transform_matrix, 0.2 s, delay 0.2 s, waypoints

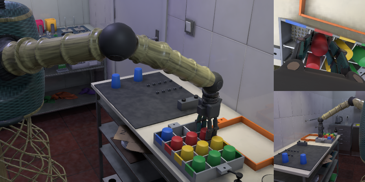R 839 -444 75, 0 0 -100, 21 -98 0, 57. Base. Camera 227 -1512 841, 25 87 -44, 96 -27 1
matrix: 0.979 0.206 0.000 0.839 0.206 -0.979 0.000 -0.444 0.000 0.000 -1.000 0.075; gripper: 0.057
base: 0.000 0.000 0.000

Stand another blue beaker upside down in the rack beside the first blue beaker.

matrix: 0.978 0.206 -0.002 0.832 0.206 -0.978 0.005 -0.432 -0.001 -0.005 -1.000 0.115
